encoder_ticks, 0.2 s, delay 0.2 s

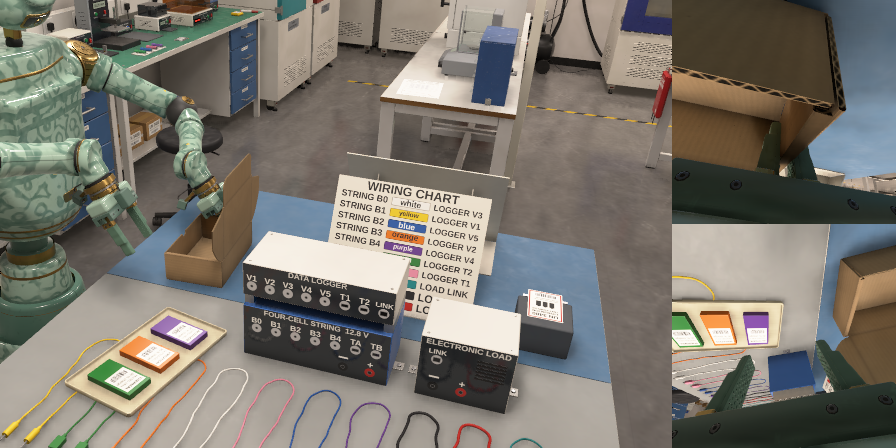R joints 110 60 -116 129 77 -76 99, 471 -250 182, 50 2 -87, -2 100 1, 73. L joints 66 27 -86 94 52 -84 100, 565 105 44, 58 0 -81, 0 100 0, 9. Torso joints 352. Base. Camera 1114 -1379 893, -16 87 -46, 98 21 5
3295,2734,728,3515,2928,1180,3177,73,2795,2355,1075,3114,2635,1094,3189,9,352,0,0,2048

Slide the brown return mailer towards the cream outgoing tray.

3296,2734,728,3515,2928,1180,3177,73,2795,2353,1073,3110,2630,1093,3189,40,352,0,0,2048
